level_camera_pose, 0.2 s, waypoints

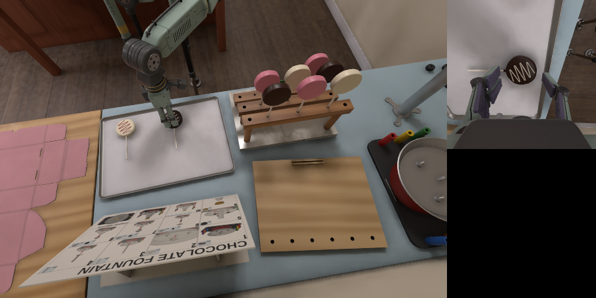R -212 635 417, 0 100 0, -21 0 98, 79. Base. Camera 694, -3 92 40, 100 4 0
R447659354500600500479500598079 B500500500

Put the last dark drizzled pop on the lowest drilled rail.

R447660354500600500479500598079
